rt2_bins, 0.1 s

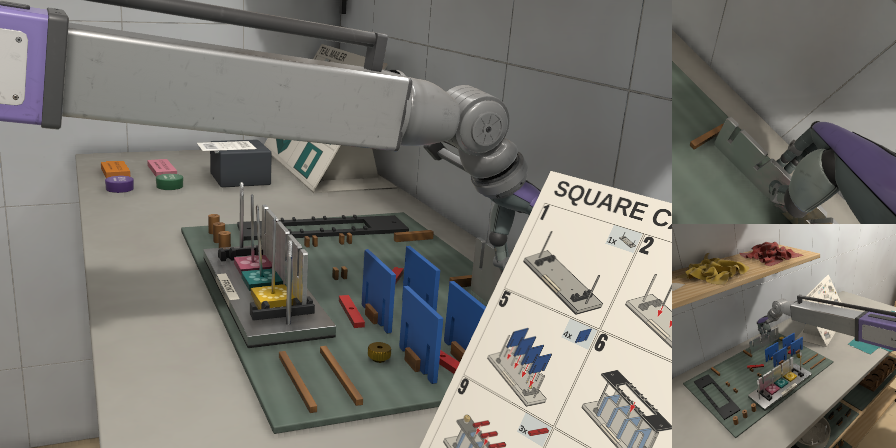R 941 -57 882, 0 0 -100, 100 1 0, 16, tips 15 31 122, 21 60 122, 4 64 123, -13 65 119, -27 69 108. Base. Camera 323 -743 1229, 43 84 -32, 90 -44 4

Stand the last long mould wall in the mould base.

0 128 128 128 128 128 128 227 128 129 128 128 129 128 128 126 128 128 127 128 128 128 128 128 128 128
